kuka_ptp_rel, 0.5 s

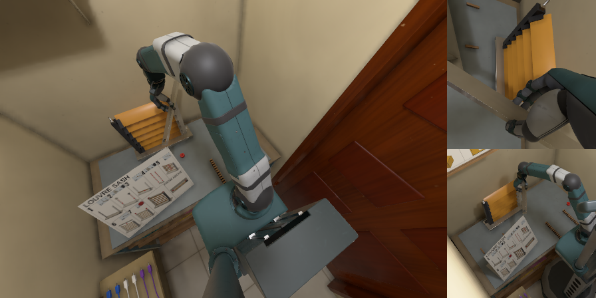R joints -12 27 87 53 -37, 593 102 1179, -22 -41 -89, 65 62 -45, 24, tips 15 27 124, 24 67 125, 7 67 125. Torso joints 759. Base. Camera -1 140 1695, 45 -25 -86, -49 -87 0

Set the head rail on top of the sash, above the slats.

PTP_REL {A1 -3.44, A2 5.93, A3 -7.92, A4 -15.83, A5 39.77}
GRIP(9.7)
